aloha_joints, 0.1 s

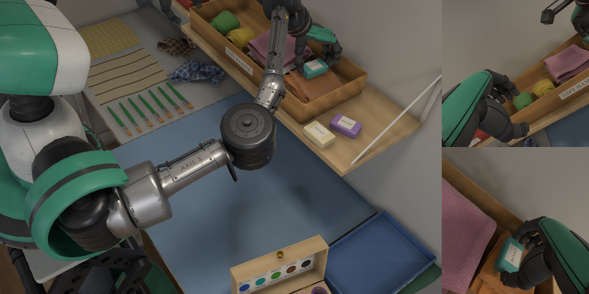R joints 103 14 -84 60 60 -82 48, 659 -70 438, 5 -12 -99, 99 -9 6, 61, tips 15 11 125, 21 87 125, 4 88 125, -13 82 121, -27 83 109. L joints 95 68 -59 133 58 -84 60, 455 194 520, 43 0 -90, -90 1 -43, 49, tips 15 -15 124, 21 -79 125, 4 -79 126, -13 -80 121, -28 -82 109. Torso joints 347. Base. Camera -26 -653 1092, 38 55 -75, 83 -56 1
[1.655, 1.187, -1.031, 2.324, 1.013, -1.468, 1.053, 0.51, 0.015, -0.015, 0.124, 0.021, -0.079, 0.125, 0.004, -0.079, 0.126, -0.013, -0.080, 0.121, -0.028, -0.082, 0.109, 1.801, 0.248, -1.459, 1.046, 1.045, -1.426, 0.843, 0.64, 0.015, 0.011, 0.125, 0.021, 0.087, 0.125, 0.004, 0.088, 0.125, -0.013, 0.082, 0.121, -0.027, 0.083, 0.109, 0.347, 0.000, 0.000, 0.000]

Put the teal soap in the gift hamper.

[1.655, 1.187, -1.031, 2.325, 1.013, -1.468, 1.053, 0.52, 0.015, -0.015, 0.124, 0.021, -0.079, 0.125, 0.004, -0.079, 0.125, -0.013, -0.080, 0.121, -0.028, -0.082, 0.109, 1.797, 0.249, -1.460, 1.048, 1.042, -1.424, 0.846, 0.48, 0.015, 0.024, 0.124, 0.021, 0.078, 0.125, 0.004, 0.082, 0.125, -0.013, 0.082, 0.121, -0.027, 0.083, 0.109, 0.347, 0.000, 0.000, 0.000]
